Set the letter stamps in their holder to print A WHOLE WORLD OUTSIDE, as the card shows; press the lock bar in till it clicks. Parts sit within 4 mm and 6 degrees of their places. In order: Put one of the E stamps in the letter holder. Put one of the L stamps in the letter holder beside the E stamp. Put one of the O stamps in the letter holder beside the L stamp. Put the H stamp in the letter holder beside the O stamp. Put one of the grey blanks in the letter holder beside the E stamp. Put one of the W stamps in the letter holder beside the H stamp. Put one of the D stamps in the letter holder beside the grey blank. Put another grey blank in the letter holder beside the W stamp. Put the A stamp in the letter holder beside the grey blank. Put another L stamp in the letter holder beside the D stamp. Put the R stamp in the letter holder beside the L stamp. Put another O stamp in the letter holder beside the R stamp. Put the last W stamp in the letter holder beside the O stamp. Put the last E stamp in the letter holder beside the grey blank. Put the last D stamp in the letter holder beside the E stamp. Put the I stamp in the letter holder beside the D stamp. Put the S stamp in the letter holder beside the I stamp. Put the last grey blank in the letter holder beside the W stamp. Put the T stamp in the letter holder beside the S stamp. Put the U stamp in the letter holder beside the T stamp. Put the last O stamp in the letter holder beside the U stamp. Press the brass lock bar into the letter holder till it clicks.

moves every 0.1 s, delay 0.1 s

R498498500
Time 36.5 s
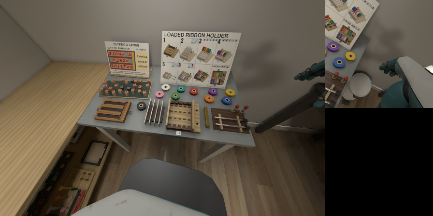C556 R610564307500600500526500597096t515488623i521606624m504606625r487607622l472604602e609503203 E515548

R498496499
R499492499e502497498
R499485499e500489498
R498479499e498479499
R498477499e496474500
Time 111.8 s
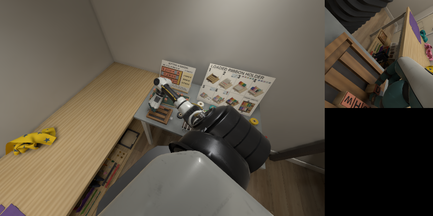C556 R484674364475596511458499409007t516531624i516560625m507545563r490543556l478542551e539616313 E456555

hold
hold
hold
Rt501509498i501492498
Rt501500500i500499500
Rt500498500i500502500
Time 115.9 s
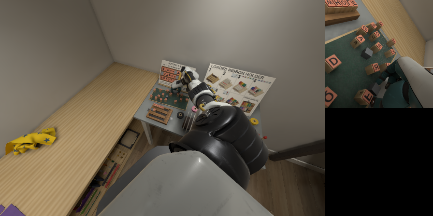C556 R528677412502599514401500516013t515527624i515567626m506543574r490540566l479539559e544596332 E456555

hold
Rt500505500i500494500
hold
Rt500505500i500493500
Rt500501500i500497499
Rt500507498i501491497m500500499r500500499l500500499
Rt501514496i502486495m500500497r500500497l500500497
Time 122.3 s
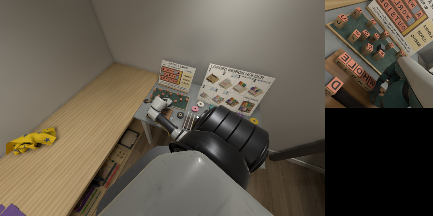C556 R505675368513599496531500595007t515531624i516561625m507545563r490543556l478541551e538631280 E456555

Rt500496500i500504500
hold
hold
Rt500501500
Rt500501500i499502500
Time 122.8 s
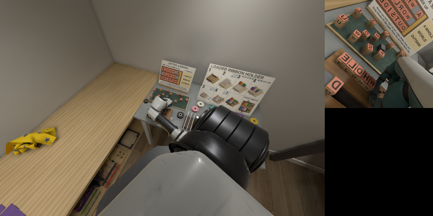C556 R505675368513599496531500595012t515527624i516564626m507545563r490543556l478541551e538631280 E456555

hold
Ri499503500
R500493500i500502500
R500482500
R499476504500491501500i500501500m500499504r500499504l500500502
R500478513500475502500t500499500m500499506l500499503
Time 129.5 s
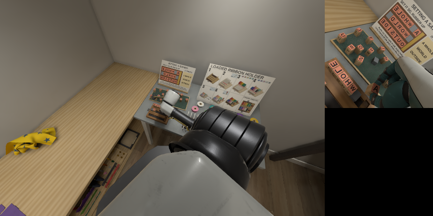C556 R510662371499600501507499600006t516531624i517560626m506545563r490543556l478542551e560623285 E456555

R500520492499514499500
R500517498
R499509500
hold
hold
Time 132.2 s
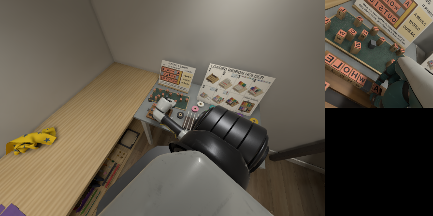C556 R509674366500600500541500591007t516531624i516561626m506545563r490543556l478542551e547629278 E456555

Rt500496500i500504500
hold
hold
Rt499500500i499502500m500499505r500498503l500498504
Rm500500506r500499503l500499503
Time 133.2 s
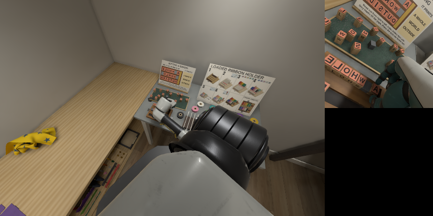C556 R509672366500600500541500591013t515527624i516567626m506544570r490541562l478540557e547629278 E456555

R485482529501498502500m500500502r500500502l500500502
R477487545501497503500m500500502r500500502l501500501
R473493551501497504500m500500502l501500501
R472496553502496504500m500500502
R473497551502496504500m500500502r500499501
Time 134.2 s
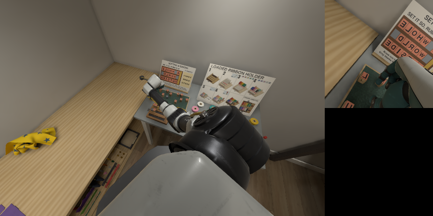C556 R486667412489599503532501595013t515527624i516567626m506544574r490540566l479539559e519618311 E456555

R490508517
R495507506
R498503500
R500499499
hold
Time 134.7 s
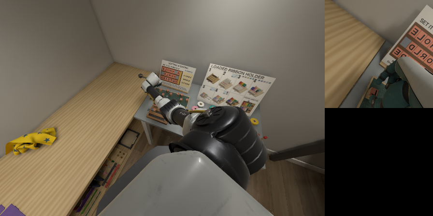C556 R482670419487599504530500595013t515527624i516567626m506544574r490540566l479539559e510610318 E456555

hold
hold
hold
R501497498
hold
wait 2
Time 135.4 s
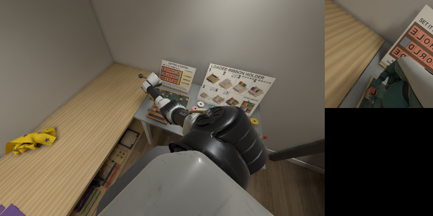C556 R482670419487599504530500595013t515527624i516567626m506544574r490540566l479539559e511611318 E456555

R501504498
R502510497500501500500
R502511497
R501508498
R500503499
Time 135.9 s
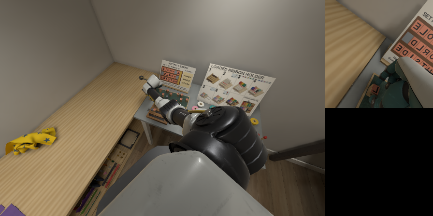C556 R483674419487599504531500595013t515527624i516567626m506544574r490540566l479539559e510610318 E456555

hold
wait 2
Rt500504501i500494500
hold
Rt500504500i500493499
Rt500501499i500497499
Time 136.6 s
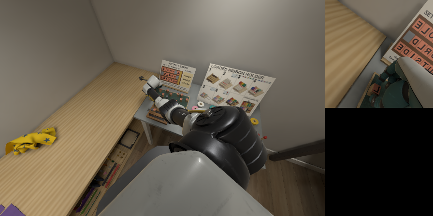C556 R483675419487599504531500595010t515529625i516564626m506544574r490540566l479539559e509610319 E456555

Rt501508498i501492498m500500499r500500499
Rt501515496i502487496m500500497r500500497l500500497
Rt502519494i503483494
Ri503483494m500500497r500500497
Ri503482493m500500497r500500497l501501498
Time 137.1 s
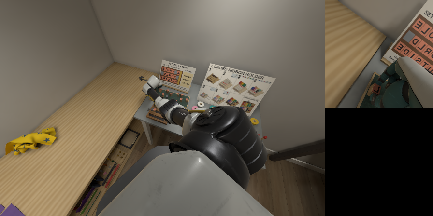C556 R483675419487599504531500595006t515531624i516561626m506544572r490540564l479540557e509610319 E456555

Rm500500497l501501498
Rm500500497r500500497l501501498
Ri503483494m500500497r500500497l500500498
R500491499
R500480498m500500497r500501498l500500498
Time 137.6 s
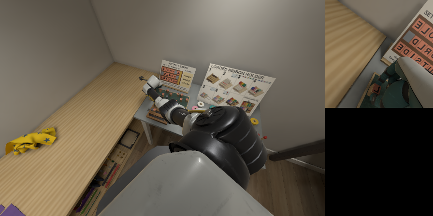C556 R483675419487599504531500595006t515531624i516561625m506544567r490540560l479541554e509610319 E456555

R501472495
R502472488m500500497r500501498l500501498
R503477475500501500500
R504486458500502500500
R506493445500503500500m500501499r499502499
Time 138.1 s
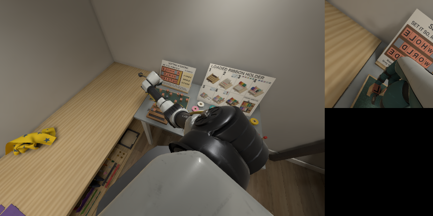C556 R484664414487599505531500595006t515532624i516561626m507544563r490541557l478541551e516616314 E456555

R507496437499503500500
R507498434499503500500
R507500432499503500500
R507503434499503500500
R507508437499503500500
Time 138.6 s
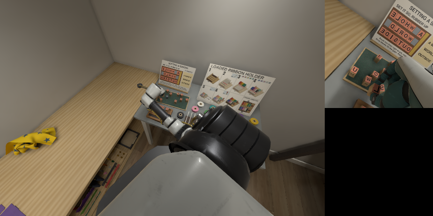C556 R487662386487599506536499593006t515532624i516561626m507545562r490542556l478542551e529629290 E456555

R506515450500503500500
R502521474
R499520493
R499511500
R499503500499500500500
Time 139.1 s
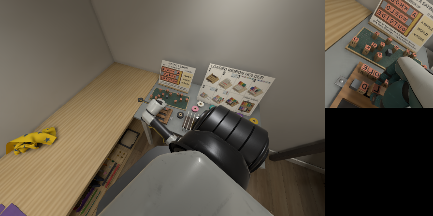C556 R490669363487599506540499592006t515532624i516561626m507545562r490542556l478542551e532632272 E456555

R499499499
hold
hold
hold
R498499500
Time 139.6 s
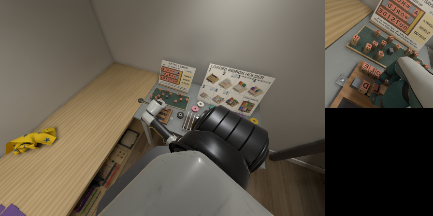C556 R490671363487599505540500592006t515532624i516561626m507545562r490542556l478542551e532632271 E456555

hold
hold
hold
R500500500500502500500
R500501500500504500500
R500501500
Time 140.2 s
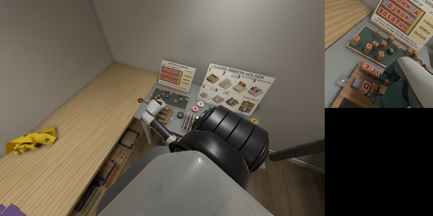C556 R489671363487599506541500591006t515532624i516561626m507545562r490542556l478542551e532632272 E456555

R500501499
R500502499
R500503499
R499504500
R498504500
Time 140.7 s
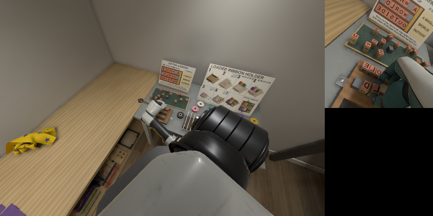C556 R490673363487599506543500590006t515532624i516561626m507545562r490542556l478542551e531632271 E456555

R496502500
R496500501
hold
Rt503517495
R499498499
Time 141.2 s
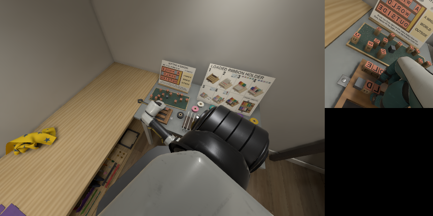C556 R489674363487599506543500590006t515532624i516561625m507545562r490542556l478542551e530632272 E456555

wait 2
Rt503515496i502485495
Rt501506498i501494498
Rt500499500i500501500
Rt500497500i500503500
Rt500496500i500504500
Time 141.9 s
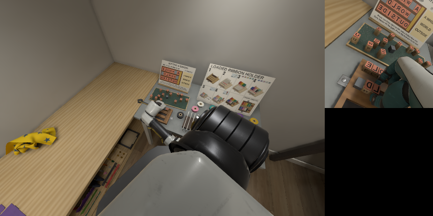C556 R488674363487599506543500590008t515531624i516562626m507545562r490542556l478542551e530632272 E456555

hold
Ri499503500m500499502r500499502l500499501
Rm500499507r500499504l500499503
Rm500499508l500499503
Rm500498505r500499506l501499505
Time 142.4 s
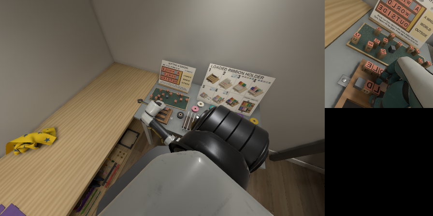C556 R488674363487599506543500590014t515527624i516567626m507544567r490541559l478540553e530632272 E456555

R499498500m500499504
R499490500m500500502r500499505l500500503
R500481501500500499500m500501503r500500502l500500502
R508479515497504492500r500500502l500500502
R518483533492509484500
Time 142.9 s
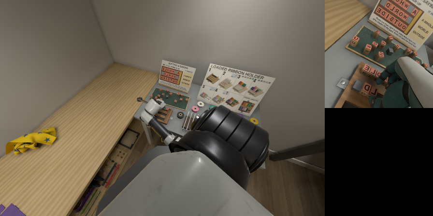C556 R489670364489599505543500590014t515527624i516567626m507543573r490540565l478540558e530632272 E456555

R526488546490511482500m499500501
R529493551490512484500l501499501
R531497551492513489500m500500501
R532498549496513493500
R533499547499513498500
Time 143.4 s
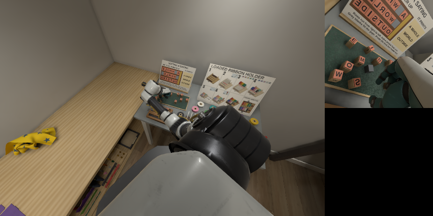C556 R503666386513599490560501580014t515527624i516567626m506543574r490540566l479539560e523624301 E456555

R532501545502512501500
R525505534504509503500
R516509521504506503500
R508507509503503502500
R502502502
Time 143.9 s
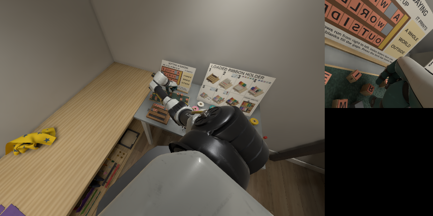C556 R518670406509599489574501567014t515527624i515567626m507543574r490540566l479539560e521613318 E456555

hold
hold
R499505498
R499510497
R500511497
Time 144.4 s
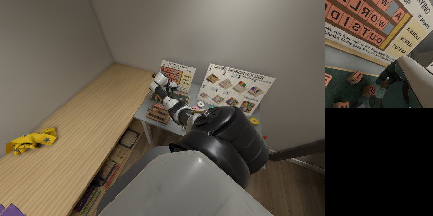C556 R518672407509599489574500567014t515527624i515567626m507543574r490540566l479539560e520613318 E456555

R500507499
R500503499
hold
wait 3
R501498498
hold
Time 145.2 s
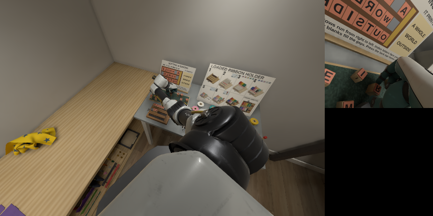C556 R518675407509599490574500567014t515527624i515567626m507543574r490540566l479539560e519613318 E456555

hold
R501497498
hold
hold
R500498499t500505500i500494500
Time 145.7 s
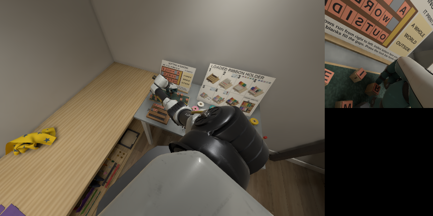C556 R518675406509599490574500567014t515527624i515567626m507543574r490540566l479539560e520613318 E456555

hold
Ri500494500
Rt500499500
Rt500506498i501492497m500500499r500500499l500500499
Rt501513496i502486495m500500497r500500497l500500497
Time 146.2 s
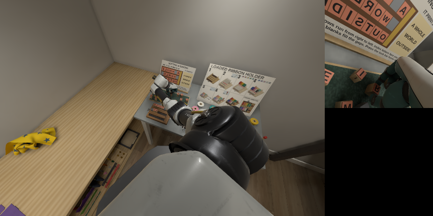C556 R518675406509599490574500567008t515530625i515563626m507543574r490540566l479539560e520613318 E456555

Rt502518494i503484494l501500497
Rm500500497r500500497
Rm500500497r500500497l501501497
Rt501516495m500500497
Rm500500497r500500497l500500498
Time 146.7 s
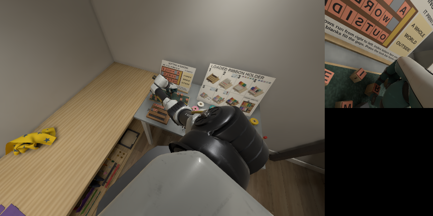C556 R518675406509599490574500567006t515531624i516561625m507543571r490540563l479539557e520613318 E456555

Rm500500497r500500497l500500498
R500491498
R500480498t502516495m500500497r500501497l500501498
R499473498500497500500
R498473495500492500500
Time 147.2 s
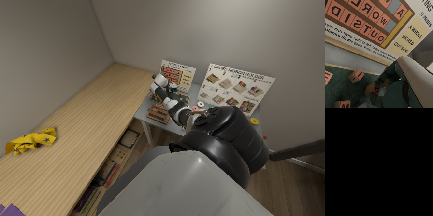C556 R518672406509599490574500567006t515531624i516561625m507544566r490540558l479540553e521613317 E456555

R495479489500481500500m500501498r500501499l500501499
R492487483500467500500
R490493479500458500500
R488495477500454500500r499502499
R488496476500452500500
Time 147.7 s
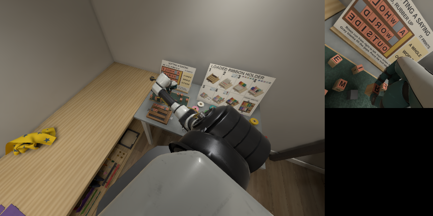C556 R515663400513599495538500592007t515531624i516561625m507545563r490541557l478541551e537620308 E456555

R488497476500450500500
R488498476500451501500
R487498476499450501500
R487498476499450501500
R488498478500451501500
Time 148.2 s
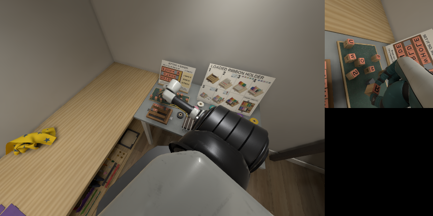C556 R509662390514599506460500592007t515531624i516561625m507545563r490543556l478541551e564615301 E456555

R489499478500452501500t503516495l500501500
R489499480499455501500
R490499481499456501500
R490499481499457500500
R490499481499455500500
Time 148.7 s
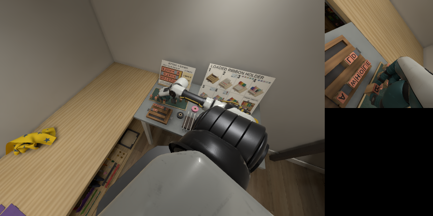C556 R502662377504599514402501521007t516531624i516561625m507545563r490543556l478542551e576601308 E456555

R489499480499453501500
R488499479499451501500
R488500479499451500500
R488502480499452500500
R488505481499453499500
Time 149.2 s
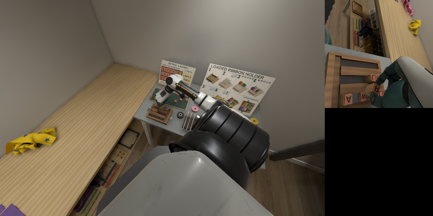C556 R497663366492599513420501439007t516531624i516561625m507545563r490543556l478542551e563607313 E456555

R490510484499462499500
R494517491499481499500
R498518497499495499500
R500509499
R500501499
